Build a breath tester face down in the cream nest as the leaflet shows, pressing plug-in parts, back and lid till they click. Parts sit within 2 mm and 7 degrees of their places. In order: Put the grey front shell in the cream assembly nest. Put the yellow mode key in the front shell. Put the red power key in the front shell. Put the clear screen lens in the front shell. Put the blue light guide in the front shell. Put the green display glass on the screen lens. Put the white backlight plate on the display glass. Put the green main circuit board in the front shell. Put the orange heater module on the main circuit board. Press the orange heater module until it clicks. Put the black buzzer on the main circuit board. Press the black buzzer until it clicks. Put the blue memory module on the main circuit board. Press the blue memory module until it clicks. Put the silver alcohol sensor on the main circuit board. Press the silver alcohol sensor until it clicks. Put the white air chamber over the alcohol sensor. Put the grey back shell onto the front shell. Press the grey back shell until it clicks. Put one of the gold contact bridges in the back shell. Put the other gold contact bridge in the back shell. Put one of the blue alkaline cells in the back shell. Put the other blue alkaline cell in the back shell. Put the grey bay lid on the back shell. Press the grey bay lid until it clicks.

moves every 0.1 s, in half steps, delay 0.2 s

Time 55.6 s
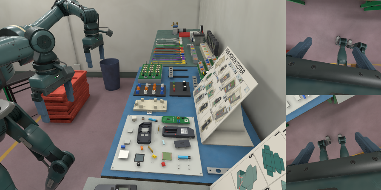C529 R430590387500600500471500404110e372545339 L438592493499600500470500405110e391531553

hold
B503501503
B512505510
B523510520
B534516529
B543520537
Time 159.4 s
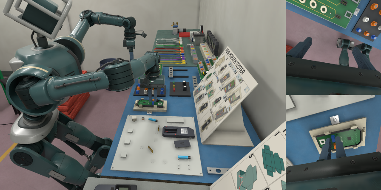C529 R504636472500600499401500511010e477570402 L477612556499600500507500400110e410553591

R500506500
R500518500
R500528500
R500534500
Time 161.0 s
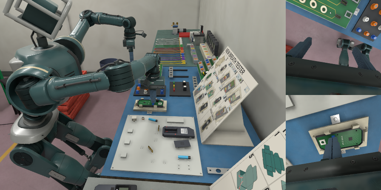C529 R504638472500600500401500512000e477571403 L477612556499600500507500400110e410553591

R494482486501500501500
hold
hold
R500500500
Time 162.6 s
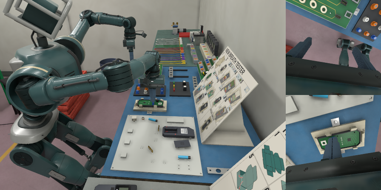C529 R503634469500600500401499512001e476569399 L477612556499600500507500400110e410553591

R465502428
R463506426499500501500
R468512436
R475516452
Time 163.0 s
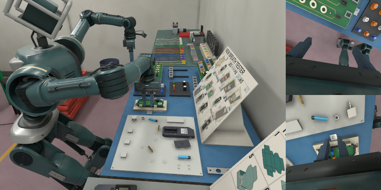C529 R497633456500600501401500512022e473568384 L477612556499600500507500400110e410553591

R485522470
R493522484
R499514496e500498500
R500504500
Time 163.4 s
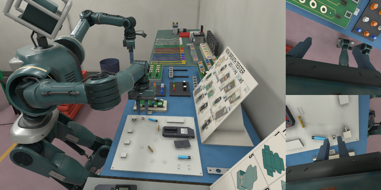C529 R491637445500600500401500512022e469569374 L477612556499600500507500400110e410553591

hold
L500502500
R500502500
R501512510
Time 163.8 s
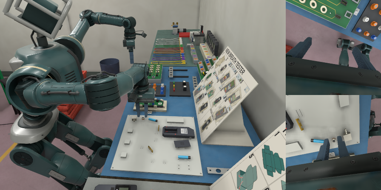C529 R491639444499600500401499512022e469569373 L477612556499600500507500400110e410553591

R503520517
R501520513
R501516504
R500512500
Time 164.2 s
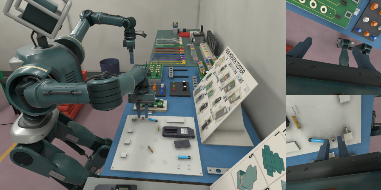C529 R491641447499600500401499512022e470570375 L477612556499600500507500400110e410553591

R500508500
R500504500
hold
hold
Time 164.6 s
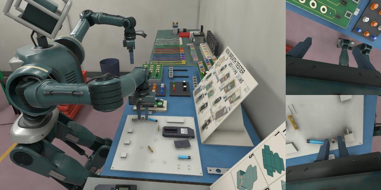C529 R491644447499600500401499512022e470572376 L477612556499600500507500400110e410553591

R500500500500500500488
hold
hold
hold
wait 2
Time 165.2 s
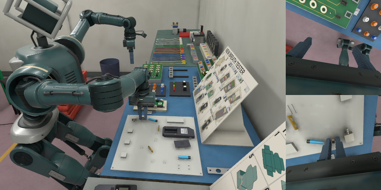C529 R491644447499600500401499512012e470572376 L477612556499600500507500400110e410553591

R500484500
R503468503
R514460517
R528462534
R544470552
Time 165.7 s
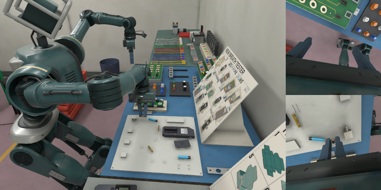C529 R492639447499600500401499512012e470570376 L477612556499600500507500400110e410553591

R555480567
R556490568
R551496562
R544502552
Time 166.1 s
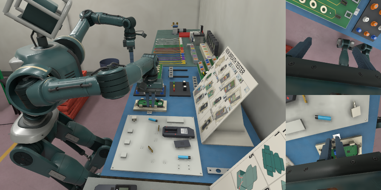C529 R502633460499600500401499512012e474569388 L477612556499600500507500400110e410553591

R537506543
R525512528
R514516517
R508512509
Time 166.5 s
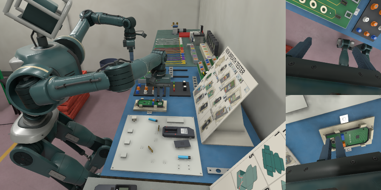C529 R511634471499600500401499512012e477571403 L477612556499600500507500400110e410553591

R503506503
hold
hold
R500502500
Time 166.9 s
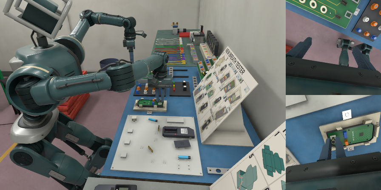C529 R512636472499600500401499512012e477573406 L477612556499600500507500400110e410553591

hold
R500500500
hold
R500500500
R500506500500498500500
R500512500
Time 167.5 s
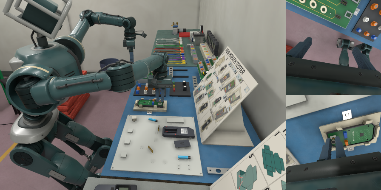C529 R512636472499600500401499512012e477573406 L477612556499600500507500400110e410553591

R500512500
R499508501
R500504500
R500504500
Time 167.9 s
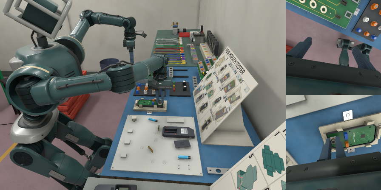C529 R512639472499600500401499511012e478574406 L477612556499600500507500400110e410553591

hold
hold
hold
R500500500500498500505
hold
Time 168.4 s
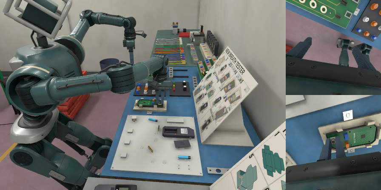C529 R512639472499600500401499511012e478574406 L477612556499600500507500400110e410553591

hold
hold
R500498500
R500492500
R500488500
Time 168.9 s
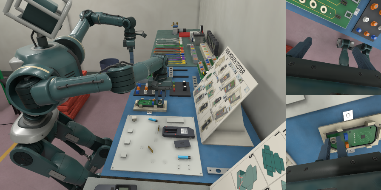C529 R512639472499600500401499510017e478574406 L477612556499600500507500400110e410553591

R500486500
R500488500
hold
hold
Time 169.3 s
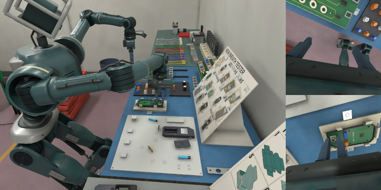C529 R512637472499600500401499510017e477573406 L477612556499600500507500400110e410553591

hold
R500500500500500500483
hold
hold
hold
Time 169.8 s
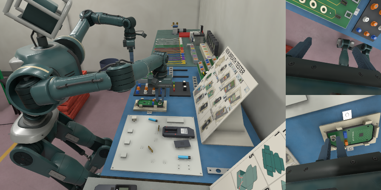C529 R512636472499600500401499510011e477573406 L477612556499600500507500400110e410553591

hold
hold
R500506500
R499518501
R499526501
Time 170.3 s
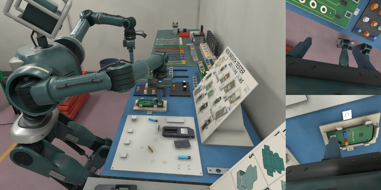C529 R512636472499600500401499510000e477573406 L477612556499600500507500400110e410553591

R500530500
R499538499
R499542499499500501500
R499546499
